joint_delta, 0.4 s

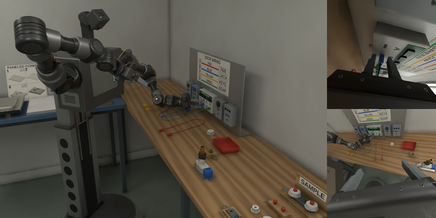R joints 148 45 -129 144 -14 4 -54, 375 -85 1209, 22 76 -61, 95 -31 -5, 110. L joints -14 67 -40 106 59 -13 -35, 474 550 905, 98 18 -1, 1 0 100, 31. Torso joints 743. Base. Camera 1073 -1231 1568, -41 84 -35, 90 43 -2

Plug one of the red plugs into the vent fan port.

R501500500501500500501500 L476505499518525504489501 B500500500
